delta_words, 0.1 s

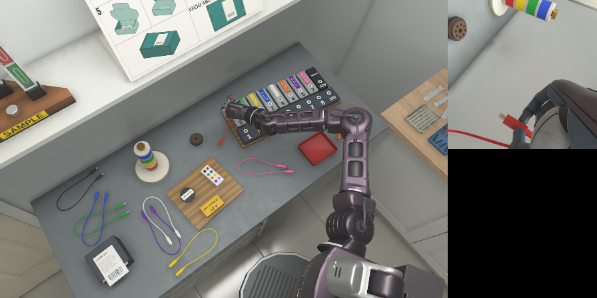R 7 1024 667, -19 38 91, -98 0 -20, 1, tips 14 29 91, 15 47 92, 5 37 53, -9 36 47, -19 35 43. Base. Camera 1261, -2 91 42, 100 2 0

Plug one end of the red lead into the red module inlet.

R right 22 down 57 away 36 tipaway 0 close 1t504524482i506478481m500500500r500500500l501500499 B500500500
